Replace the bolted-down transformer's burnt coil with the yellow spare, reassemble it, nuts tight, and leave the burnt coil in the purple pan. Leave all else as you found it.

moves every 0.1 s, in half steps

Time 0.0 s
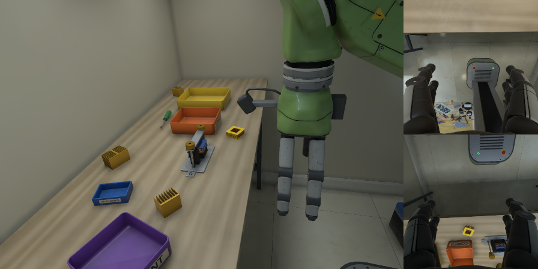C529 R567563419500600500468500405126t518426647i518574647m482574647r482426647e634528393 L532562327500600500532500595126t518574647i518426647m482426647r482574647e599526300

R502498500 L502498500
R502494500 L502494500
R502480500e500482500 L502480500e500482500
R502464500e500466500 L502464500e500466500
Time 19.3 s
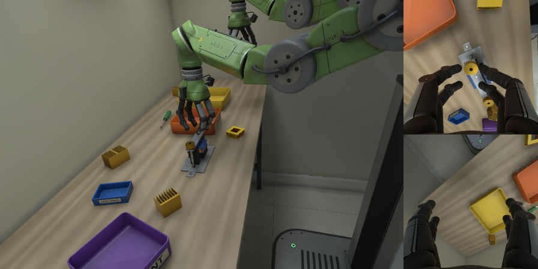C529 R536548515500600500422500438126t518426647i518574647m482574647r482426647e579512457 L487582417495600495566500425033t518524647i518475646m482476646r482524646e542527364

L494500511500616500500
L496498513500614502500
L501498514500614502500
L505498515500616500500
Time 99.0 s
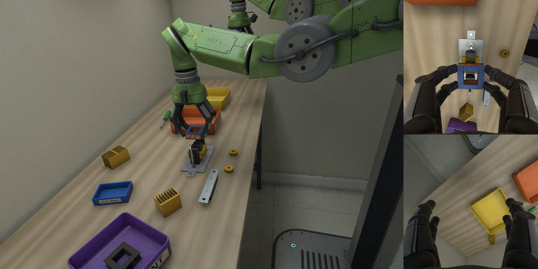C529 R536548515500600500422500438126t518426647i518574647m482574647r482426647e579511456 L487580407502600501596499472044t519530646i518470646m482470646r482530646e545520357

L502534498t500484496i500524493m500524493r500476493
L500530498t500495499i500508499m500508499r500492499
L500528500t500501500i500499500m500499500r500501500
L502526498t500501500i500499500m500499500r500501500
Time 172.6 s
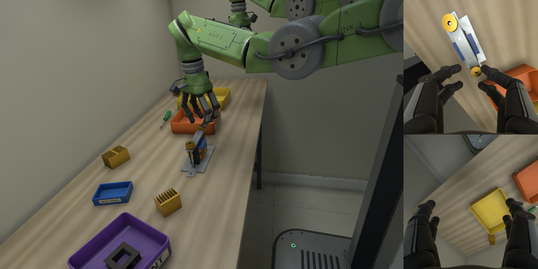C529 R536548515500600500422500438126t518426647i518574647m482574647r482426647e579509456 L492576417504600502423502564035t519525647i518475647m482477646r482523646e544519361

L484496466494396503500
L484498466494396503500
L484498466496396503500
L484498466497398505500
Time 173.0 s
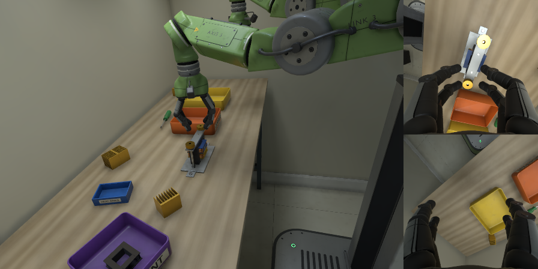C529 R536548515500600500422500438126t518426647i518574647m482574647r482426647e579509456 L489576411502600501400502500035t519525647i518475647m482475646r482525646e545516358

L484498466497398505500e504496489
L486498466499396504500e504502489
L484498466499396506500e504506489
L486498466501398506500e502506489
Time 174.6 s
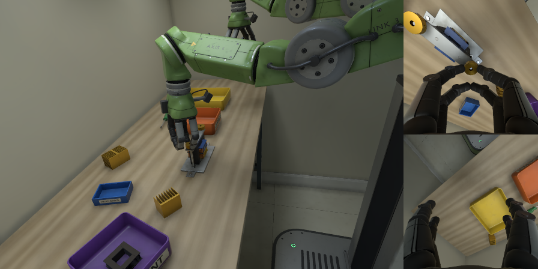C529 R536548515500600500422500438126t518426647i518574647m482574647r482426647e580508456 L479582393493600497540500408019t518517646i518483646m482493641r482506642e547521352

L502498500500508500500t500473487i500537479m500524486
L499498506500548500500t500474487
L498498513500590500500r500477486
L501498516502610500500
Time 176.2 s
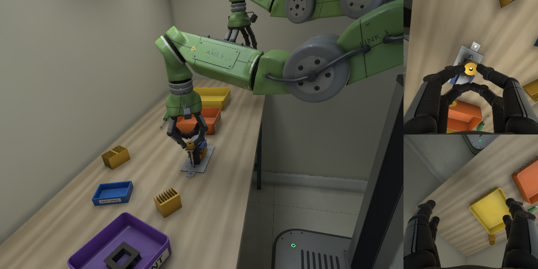C529 R536548515500600500422500438126t518426647i518574647m482574647r482426647e580508456 L482582399499600507401500485018t520517645i518483646m482495641r482505641e547527352

L509498496500554500500i501538479
L507498503502534500500i501538478
Li502536479
Li502536479
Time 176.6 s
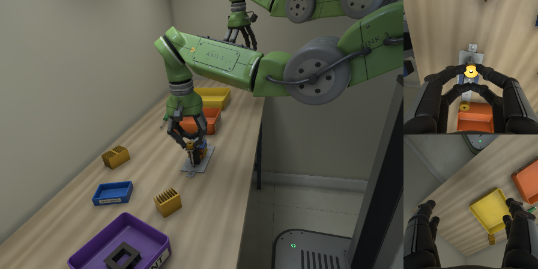C529 R536548514500600500422500438126t518426647i518574647m482574647r482426647e579508456 L484582398501600506401500516015t520516645i518484645m482495641r482505641e547527352

Li502536479
Lt499481491i502528486m500518490r500482490
L501496508t499493497i501510496m500506497r500493497
Lt500501500i500500501m500499500r500501500
L501494506t500501500i500499500
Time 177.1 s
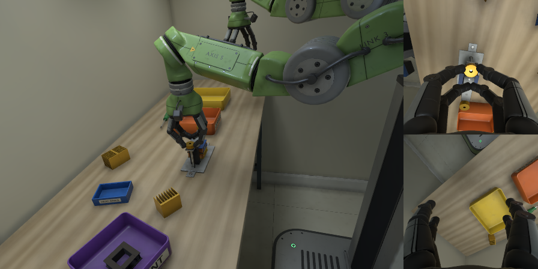C529 R536548515500600500422500438126t518426647i518574647m482574647r482426647e580508456 L483582398501600506401500516018t520517645i518483646m482494642r482506642e547527352

L503494506t500502500i500499500m500499500r500501500
L503494504t499501500i500499499m500499500r500502500
L502492502500500500500t499505500i500496499m500492501r500508501
L502480498t498507500i500494500m500487503r500512503
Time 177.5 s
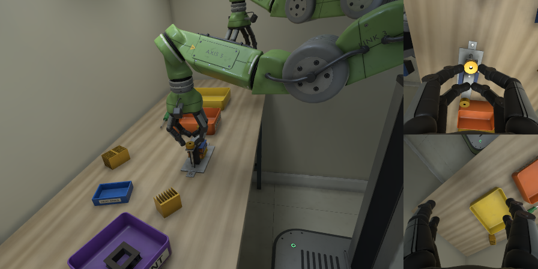C529 R536548515500600500422500438126t518426647i518574647m482574647r482426647e580508456 L484581399501600507401500516025t520521646i518480646m482491642r482509642e547527352

L501464494t499503500i500497500m500489503
L497446486t499506500i500494500m500486503r500513503
Re498498500 L495436474t500510500i500490500m500484502r500516502e494482499
L489438453496500501500t500514501i500486501m500482502r500518502
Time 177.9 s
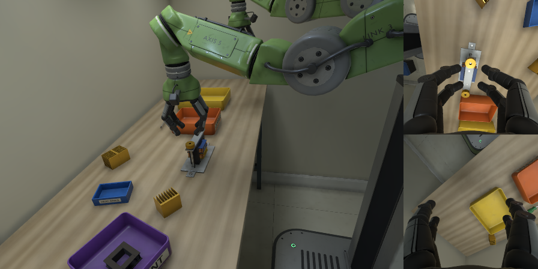C529 R536548515500600500422500438126t518426647i518574647m482574647r482426647e580508456 L483572397501600507401500516036t519527646i518475646m482478645r482522645e546523352

L482442436492500501500t500509501m500487501
L480448426492500500500
L482454426494500499500
L487464439494500501500
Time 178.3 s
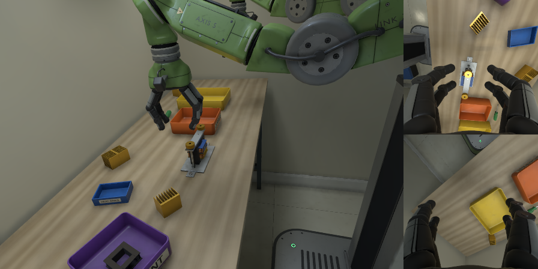C529 R536548515500600500422500438126t518426647i518574647m482574647r482426647e580508456 L479559382501600502401500516060t519538647i518462647m482463647r482537647e546518349

L490474459
L496488478496500501500
hold
hold
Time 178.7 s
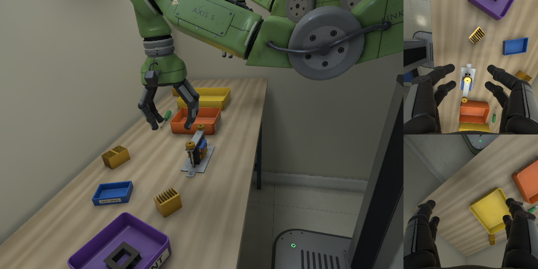C529 R536548515500600500422500438126t518426647i518574647m482574647r482426647e580508456 L477555376500600500401500516060t519538647i518462647m482463647r482538647e545516348

hold
hold
L502498498
hold
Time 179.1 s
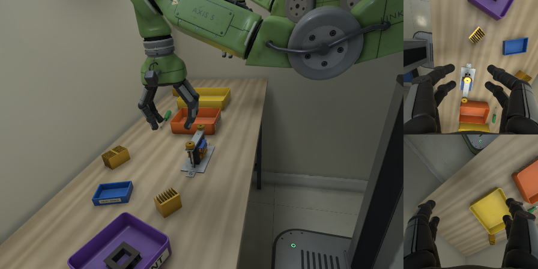C529 R536548515500600500422500438126t518426647i518574647m482574647r482426647e580508456 L477555376500600500401500516060t519538647i518462647m482463647r482538647e545516348

hold
hold
hold
hold
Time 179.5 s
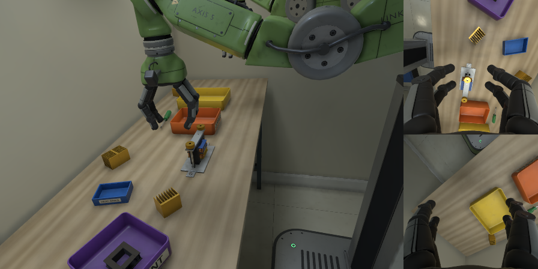C529 R536548515500600500422500438126t518426647i518574647m482574647r482426647e580508456 L477555376500600500401500516060t519538647i518462647m482463647r482538647e545516348

done
